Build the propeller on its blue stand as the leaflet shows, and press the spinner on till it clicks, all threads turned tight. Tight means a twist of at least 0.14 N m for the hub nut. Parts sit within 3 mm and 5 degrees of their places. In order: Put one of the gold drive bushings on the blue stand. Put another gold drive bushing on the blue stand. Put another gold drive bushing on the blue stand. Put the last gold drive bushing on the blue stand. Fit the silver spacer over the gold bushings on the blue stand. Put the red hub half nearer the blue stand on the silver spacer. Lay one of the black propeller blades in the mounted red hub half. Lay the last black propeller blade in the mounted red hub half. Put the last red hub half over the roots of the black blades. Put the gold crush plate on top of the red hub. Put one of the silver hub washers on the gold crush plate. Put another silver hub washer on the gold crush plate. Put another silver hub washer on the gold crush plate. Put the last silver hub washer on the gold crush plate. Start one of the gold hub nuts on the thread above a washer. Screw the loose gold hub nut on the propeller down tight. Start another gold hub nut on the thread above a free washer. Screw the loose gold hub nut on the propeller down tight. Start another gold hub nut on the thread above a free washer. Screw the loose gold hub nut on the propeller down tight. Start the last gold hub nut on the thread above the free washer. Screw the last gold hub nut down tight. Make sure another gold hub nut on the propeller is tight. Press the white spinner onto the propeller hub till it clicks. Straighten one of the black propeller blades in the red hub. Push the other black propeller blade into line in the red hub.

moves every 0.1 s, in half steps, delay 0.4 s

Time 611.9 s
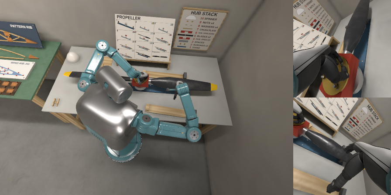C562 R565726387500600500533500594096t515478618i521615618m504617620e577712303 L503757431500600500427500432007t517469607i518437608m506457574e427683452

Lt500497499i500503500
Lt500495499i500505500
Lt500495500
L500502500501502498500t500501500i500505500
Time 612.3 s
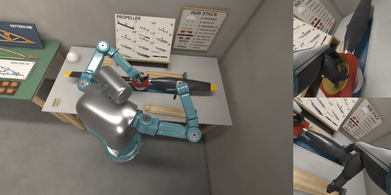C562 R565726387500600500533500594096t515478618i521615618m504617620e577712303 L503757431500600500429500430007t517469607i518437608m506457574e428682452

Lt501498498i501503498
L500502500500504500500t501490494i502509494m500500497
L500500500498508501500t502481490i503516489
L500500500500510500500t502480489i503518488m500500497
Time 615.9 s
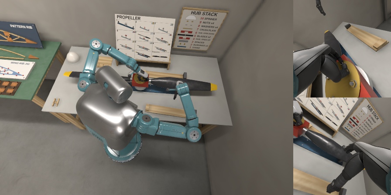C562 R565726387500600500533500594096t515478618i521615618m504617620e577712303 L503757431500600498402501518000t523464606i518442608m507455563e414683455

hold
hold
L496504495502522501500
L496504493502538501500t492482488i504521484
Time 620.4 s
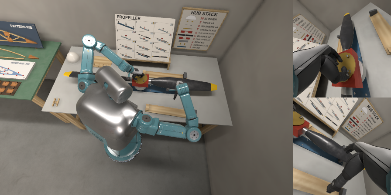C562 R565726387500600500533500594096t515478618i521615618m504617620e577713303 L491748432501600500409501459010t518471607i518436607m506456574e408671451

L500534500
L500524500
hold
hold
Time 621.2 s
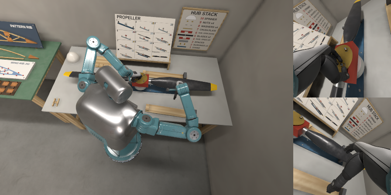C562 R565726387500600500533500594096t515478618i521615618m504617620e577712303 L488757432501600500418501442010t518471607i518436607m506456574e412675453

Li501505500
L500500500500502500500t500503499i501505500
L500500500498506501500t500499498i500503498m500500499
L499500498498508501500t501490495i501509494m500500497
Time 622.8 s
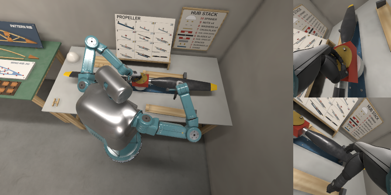C562 R565726387500600500533500594096t515478618i521615618m504617620e577712303 L488757433500600500412500452001t519465606i519442608m507456566e410674453

hold
hold
L496502495501528502500e485516507
L498502494501552502500e474528512
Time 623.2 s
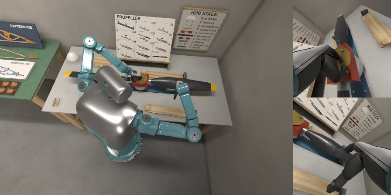C562 R566726387500600500533500594096t515478618i521615618m504617620e577712303 L488757433500600500403500474001t520465606i518441609m507456564e405675453

L496502495500540500500
L496502495
L496502495498504501500
hold
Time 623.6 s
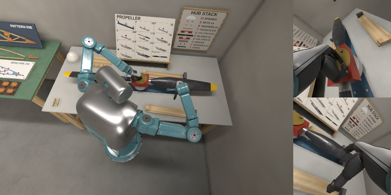C562 R566726387500600500533500594096t515478618i521615618m504617620e577712303 L488757433499600501401499487002t521465606i518441609m507455563e404676454

hold
L496502495500522500500e495510504
L496502495500538500500t497483489i505521485e492520507
L496502495500528500500
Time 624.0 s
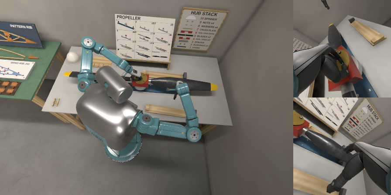C562 R566726387500600500533500594096t515478618i521615618m504617620e577712303 L488757433500600500400500498002t521465606i518441609m507455563e401678455

hold
hold
hold
L495502497500520500500
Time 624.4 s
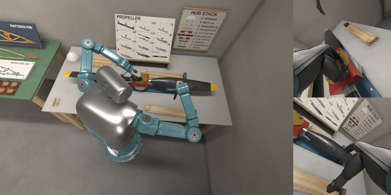C562 R565726387500600500533500594096t515478618i521615618m504617620e577712303 L488757432500600500401500514002t521465606i518441609m507455563e401680455

L497502497500538500500
L497502497500530500500
hold
L496502499
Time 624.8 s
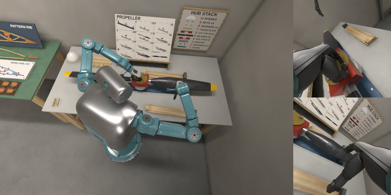C562 R566726387500600500533500594096t515478618i521615618m504617620e577712303 L488757432500600501401500517002t521465606i518441609m507455563e400681456

Lt496483489i505521484
L496502501501504502500
L499502502501528502500
L499502504500548500500
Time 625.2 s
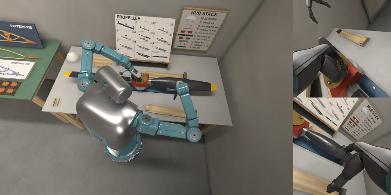C562 R565726387500600500533500594096t515478618i521615618m504617620e577712303 L488757432501600501406500533002t521465606i518441609m507455563e400684457

L499502504498538499500
hold
hold
hold
L501502504501498502500t497491495i502512493
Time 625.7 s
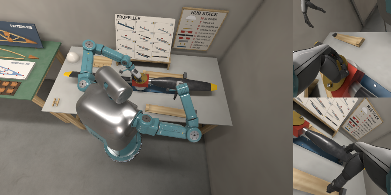C562 R565726387500600500533500594096t515478618i521615618m504617620e577712303 L488757432500600501413500549002t521465606i518441609m507455563e401689458

L502502501501494502500t500499500i500501500
Lt500501500i500499500
L502502501500496500500t500502500i500498500
L502502501500496500500t500503501i500497500
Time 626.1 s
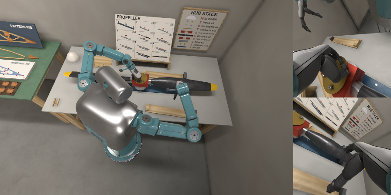C562 R565726387500600500533500594096t515478618i521615618m504617620e577712303 L488757432501600500416501555002t521465606i518441609m507455563e401691458

Lt499505501i499494500m500501502
L500502500500498500500t497503500i499495499m500501506
Lm500502507
Lt497500499i500499499m500501507
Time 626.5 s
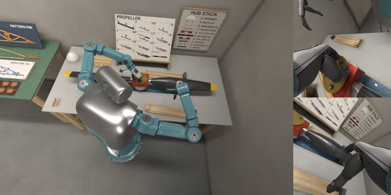C562 R565726387500600500533500594096t515478618i521615618m504617620e577712303 L489757432500600500414500551004t522467606i518440609m507455563e401690458

Lt498500500m500500505
Lm500499504
hold
L500496500
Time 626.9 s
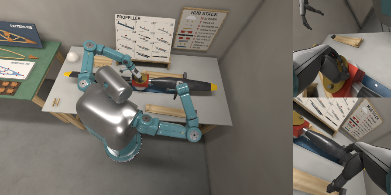C562 R565726387500600500533500594096t515478618i521615618m504617620e577712303 L489757432500600500414500550009t519471606i517435608m507457569e401690458

L500484500
L500470500
L500456500
Re500498500 L500448500e494474493
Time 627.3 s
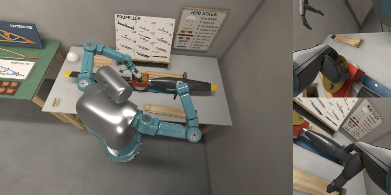C562 R565726387500600500533500594096t515478618i521615618m504617620e577712303 L489757432500600500414500550010t518471607i517435608m507457574e401690458

L500442500
L500440500
L500450500
L500464500
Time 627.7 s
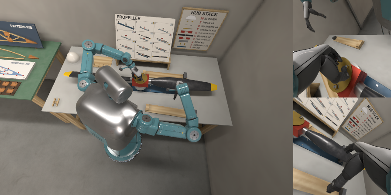C562 R565726387500600500533500594096t515478618i521615618m504617620e577712303 L489750432500600500414500550010t518471607i517435608m507456574e400688458

L500482500
L500494500
hold
hold
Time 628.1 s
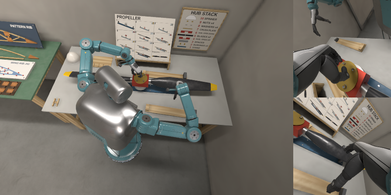C562 R565726387500600500533500594096t515478618i521615618m504617620e577712303 L489738432500600500414500550010t518471607i517435608m507456574e399683456

B499501500
B496507500
B489518500
L496500501500500500500 B482531500
B476541500
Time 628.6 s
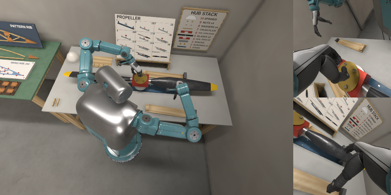C562 R565726387500600500533500594096t515478618i521615618m504617620e577712303 L489736432500600500414500550010t518471607i517435608m507456574e399682456

B472547500
B471549499
B472547499
B476541500
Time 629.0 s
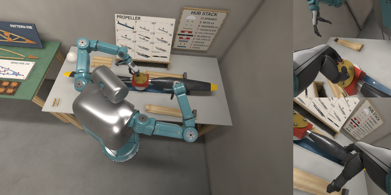C562 R557726388500600500533500594096t515478618i521615618m504617620e568712303 L481737432500600500414500550010t518471607i517435608m507456574e390682457

B481532500
B488520500
B495508500
hold
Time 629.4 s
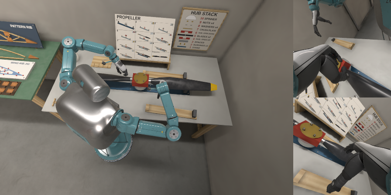C562 R532725389500600500533500594096t515478618i521615618m504617620e543712305 L455737434500600500414500551010t518471607i517435608m507456574e366682458

hold
hold
hold
hold
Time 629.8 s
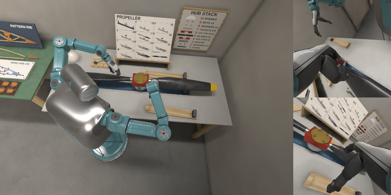C562 R520725390500600500533500594096t515478618i521615618m504617620e532712305 L443737435500600500414500550010t518471607i517435608m507456574e354682459

hold
hold
Lt500505505i499492504m499499505
Lt500523515i497472509m498489523
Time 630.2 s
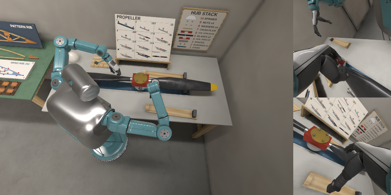C562 R521726390500600500533500594096t515478618i521615618m504617620e532712305 L444737435500600500414500550010t518471607i517435608m507456574e355682459

Lt499547512i500452505m497455540
Lt496555497i503451498m498423530
Lt497542487i506466491m500425509
Lt498522486i505481492
Lt500508492
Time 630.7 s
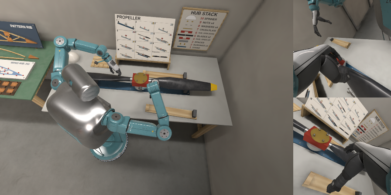C562 R521726390500600500533500594096t515478618i521615618m504617620e532712305 L444737435500600500414500550034t518484618i515417616m505452590e354682459

hold
L498498501i500499499m500499499
L488486508500496500500
L473476521500490500500
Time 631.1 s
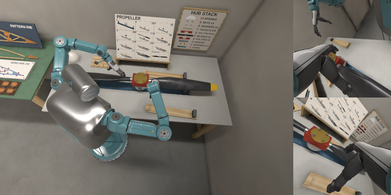C562 R521726390500600500533500594096t515478618i521615618m504617620e532712305 L444737435500600500414500550096t515534609i521372608m504372610e354682459

L447476539500482500500
L425482556500476500500e410506485
L408492568500468500500e392514476
L401498574500462500500e390524468
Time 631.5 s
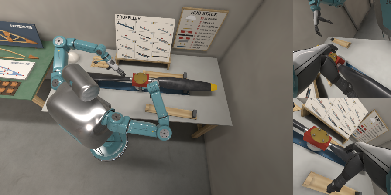C562 R521726390500600500533500594096t515478618i521615618m504617620e532712305 L443735436500600500413500549096t515536606i521370607m504370608e353682459

L397504575501456502500
L397506575499452502500
L399510574499448502500
L400512576501444502500
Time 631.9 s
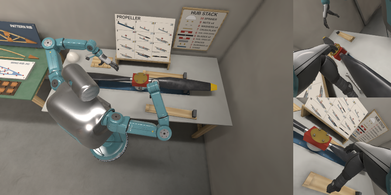C562 R521726390500600500533500594096t515478618i521615618m504617620e532712305 L426732448501600500404501530096t515536606i521370607m504370608e335683455

L400514576501442502500
L398514577501440502500
L398516577501438502500
L398516577501436502500
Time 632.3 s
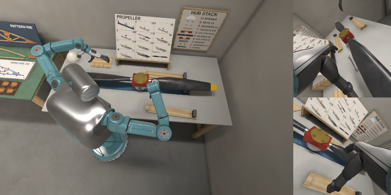C562 R521726390500600500533500594096t515478618i521615618m504617620e532712305 L406733462501600500400501498096t515536606i521370607m504370608e313693446

L400518576501436502500
L400520576501436502500e480532468
L400522576502434501500e487526477
L400524576502434501500e491518484
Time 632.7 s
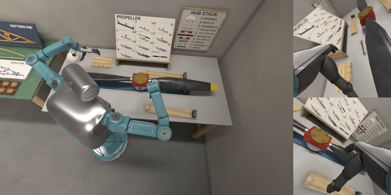C562 R521726390500600500533500594096t515478618i521615618m504617620e532712305 L384736478501600499410500456096t515536606i521370607m504370608e300704436

L399526574501436502500e495508491
L399528574501438502500e500502500
L400530576501442502500e504496505
L402532576501444504500
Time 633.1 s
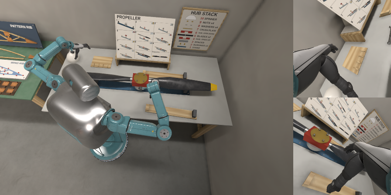C562 R521725390500600500533500594096t515478618i521615618m504617620e532712305 L360741497501600500446500416096t515536606i521370607m504370608e295710429

L404536575503446503500
L406542575502450501500
L407550572502454501500
L410556569502458501500
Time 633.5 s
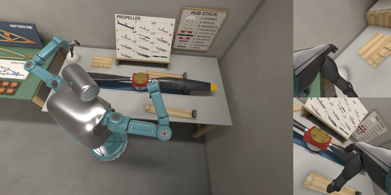C562 R521726390500600500533500594096t515478618i521615618m504617620e532712305 L338748512501600499488499401096t515536606i521370607m504370608e295711428

L424566559501466504500
L441570547503472503500
L466562531502480501500
L486548517502488501500
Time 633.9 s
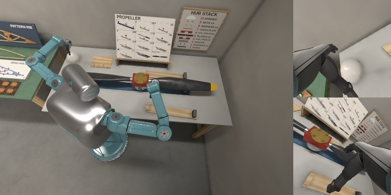C562 R521726390500600500533500594096t515478618i521615618m504617620e532712305 L317758527501600499524499403096t515536606i521370607m504370608e298707433

L498526507
hold
hold
hold
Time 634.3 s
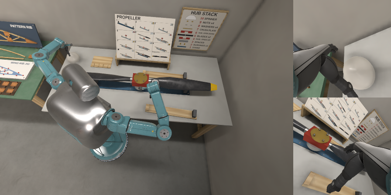C562 R521726390500600500533500594096t515478618i521615618m504617620e532712305 L307770535501600499541499409096t515536606i521370607m504370608e306705442

hold
hold
L502500501
hold
hold
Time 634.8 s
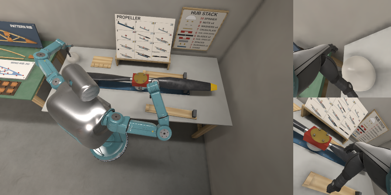C562 R521726390500600500533500594096t515478618i521615618m504617620e532712305 L306774535500600500543500410096t515536606i521370607m504370608e308705443

hold
L506516500
L510534499e508514506
L511546497
L509552495
L508550498
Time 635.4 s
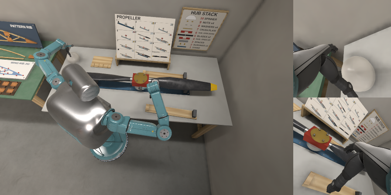C562 R521726390500600500533500594096t515478618i521615618m504617620e532712305 L307774536500600500543500410096t515536606i521370607m504370608e308705443

L504546501
L500536500
L500524500
L498510501
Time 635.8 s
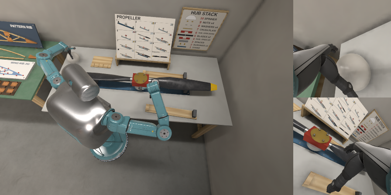C562 R521726390500600500533500594096t515478618i521615618m504617620e532712305 L309781535500600500543500410096t515536606i521370607m504370608e310708445

hold
hold
Lt500498503i500503503m500503503
Lt500496505i500506505m500505505
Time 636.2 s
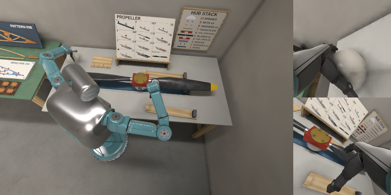C562 R521726390500600500533500594096t515478618i521615618m504617620e532712305 L309791535500600500543500410096t515536606i521370607m504370608e313711447

hold
Lt500496503i500506504m500505504
Lt500496502i500505504m500506504
Lt500496502i500504504m500505504
Li500504503m500505504
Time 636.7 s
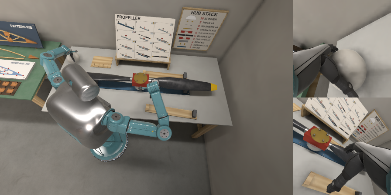C562 R521726390500600500533500594096t515478618i521615618m504617620e532712305 L309791535500600500543500410096t515534609i521373610m504372611e313711448

Lt500502499i500506504m500505504
Lt500504497i500506504m500505503
Li500505503m500506503
Lm499500500
